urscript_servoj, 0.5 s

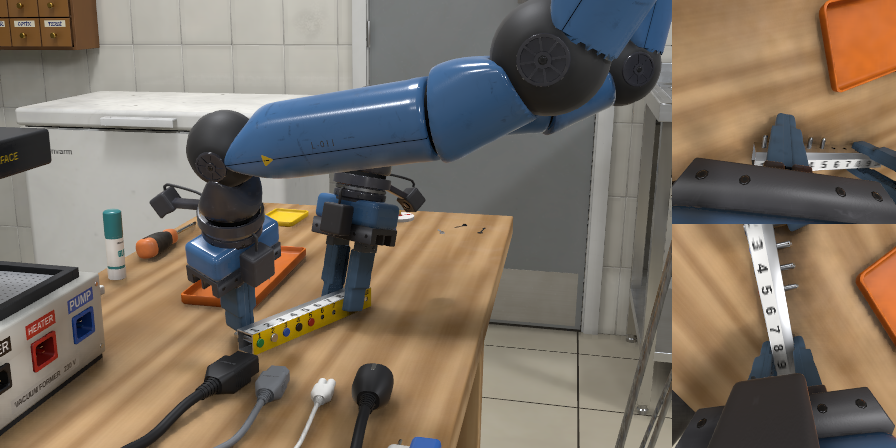R joints -20 3 85 9 -76 -39, 460 -43 19, 14 22 -97, 84 -54 0, 25. L joints -11 22 58 20 -73 155, 564 49 23, 7 -35 -94, -52 -81 26, 0. Torso joints 783. Camera 305 908 372, 16 -95 -26, -99 -17 -1
servoj([-0.3417, 0.0490, 1.4759, 0.1657, -1.3190, -0.6864]) # right
rq_move(187) # right
servoj([-0.1894, 0.3835, 1.0097, 0.3487, -1.2662, 2.7109]) # left
rq_move(255) # left
set_torso([0.783])

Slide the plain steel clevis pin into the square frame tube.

servoj([-0.3419, 0.0491, 1.4758, 0.1655, -1.3191, -0.6854]) # right
rq_move(255) # right
servoj([-0.1817, 0.3526, 1.0557, 0.3478, -1.2830, 2.7088]) # left
rq_move(254) # left
